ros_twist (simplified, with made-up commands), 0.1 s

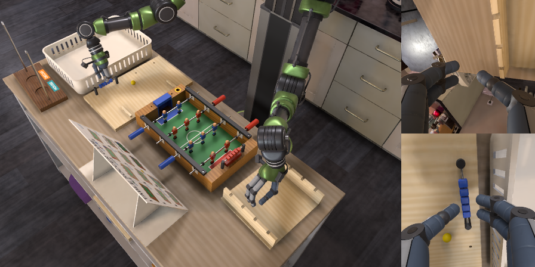R 665 -423 953, 0 -8 -100, -1 -100 8, 23, tips 0 -21 145, 12 19 146, -12 19 146. L 674 509 1049, 58 9 -81, -76 42 -50, 25, tips 0 21 145, 12 -21 147, -12 -21 146. Base. Camera 1173 756 2056, -43 -45 -78, -73 69 1

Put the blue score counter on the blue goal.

right_twist: {linear: {x: 0.006, y: 0.016, z: -0.030}, angular: {x: 0.00, y: 0.00, z: 0.00}}
right_gripper: {position: 0.023}
right_thumb: {thumb_x: 0.000, thumb_y: 0.000, thumb_z: 0.000}
right_index: {index_x: 0.000, index_y: 0.000, index_z: 0.000}
right_middle: {middle_x: 0.000, middle_y: 0.000, middle_z: 0.000}
left_twist: {linear: {x: 0.000, y: 0.000, z: 0.000}, angular: {x: 0.00, y: 0.00, z: 0.00}}
left_gripper: {position: 0.025}
left_thumb: {thumb_x: 0.000, thumb_y: 0.000, thumb_z: 0.000}
left_index: {index_x: 0.000, index_y: 0.000, index_z: 0.000}
left_middle: {middle_x: 0.000, middle_y: 0.000, middle_z: 0.000}
cmd_vel: {linear: {x: 0.000, y: 0.000}, angular: {z: 0.00}}
